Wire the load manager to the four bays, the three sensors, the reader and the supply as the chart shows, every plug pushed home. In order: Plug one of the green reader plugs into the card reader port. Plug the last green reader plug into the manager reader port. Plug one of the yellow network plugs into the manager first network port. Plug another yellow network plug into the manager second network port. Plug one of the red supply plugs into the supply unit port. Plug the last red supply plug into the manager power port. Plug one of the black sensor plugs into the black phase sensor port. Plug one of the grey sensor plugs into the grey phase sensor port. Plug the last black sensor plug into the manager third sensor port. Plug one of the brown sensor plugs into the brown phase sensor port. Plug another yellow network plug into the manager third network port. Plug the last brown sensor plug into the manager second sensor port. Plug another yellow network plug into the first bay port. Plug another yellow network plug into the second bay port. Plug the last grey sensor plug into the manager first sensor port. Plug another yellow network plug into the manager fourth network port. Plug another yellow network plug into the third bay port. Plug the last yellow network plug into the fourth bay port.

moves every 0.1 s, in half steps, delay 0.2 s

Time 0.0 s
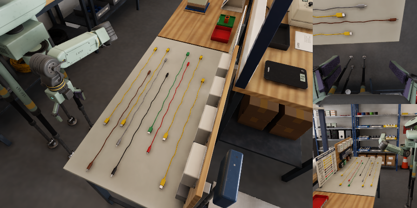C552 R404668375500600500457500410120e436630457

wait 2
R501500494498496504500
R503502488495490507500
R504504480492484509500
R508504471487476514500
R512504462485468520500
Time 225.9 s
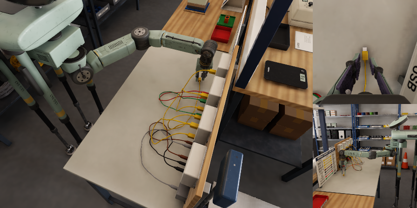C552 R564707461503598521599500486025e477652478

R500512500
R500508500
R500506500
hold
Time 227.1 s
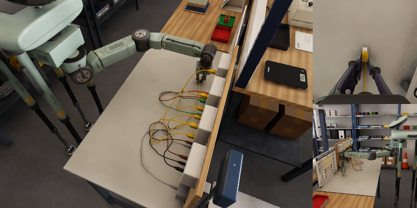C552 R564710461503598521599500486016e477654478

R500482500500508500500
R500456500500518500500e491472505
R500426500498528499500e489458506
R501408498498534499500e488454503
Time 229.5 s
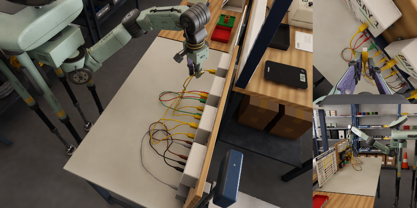C552 R535635391519598509542500409016e475615450

R455502396497526501500e510500446
R456504394499528502500e509500439
R457504397500528500500e506500435
R456504394500528500500e503502432
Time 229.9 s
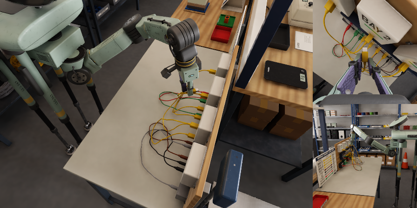C552 R525636368520598505523500403016e477614438

R457502397498528499500e499502430
R456502394498528499500e497502425
R456504394498526499500e493504423
R455504392498528499500e490506417
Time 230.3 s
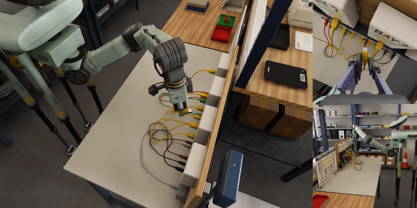C552 R516637346521598501502500400016e476615423

R457504397498528499500e485506418
R461506398500528500500e477508416
R472512408500528500500
R487518423498528499500
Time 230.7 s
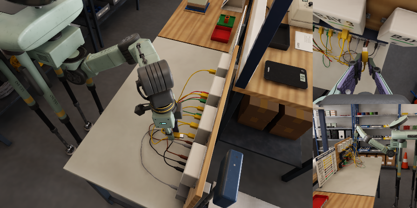C552 R507638323520598496481500402016e473616404

R502520449498522499500
R511516470498516499500
R512512488498510499500
R509508493498506499500
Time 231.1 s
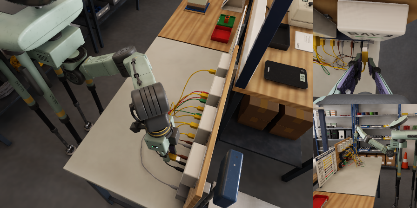C552 R506641311519598493465500406016e470620393

R506504496
R503502497500502500500
R503502499
hold
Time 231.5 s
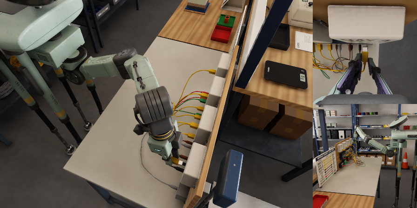C552 R507643310519598492462500408016e471621393

hold
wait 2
R505500498
R511500494
R514502493
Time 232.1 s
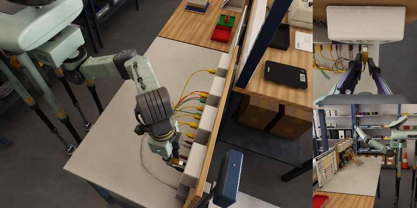C552 R508643309519598492462500408016e470621392

R513502495
R511500494
R513500495499500497500
R516500494
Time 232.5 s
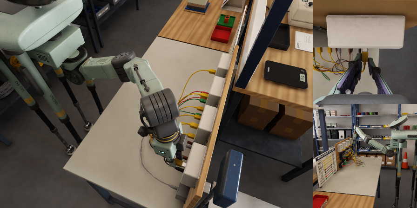C552 R510643308519598492462500408016e469622389

R516500494
R518500493
R518502493498498495500
R508500497
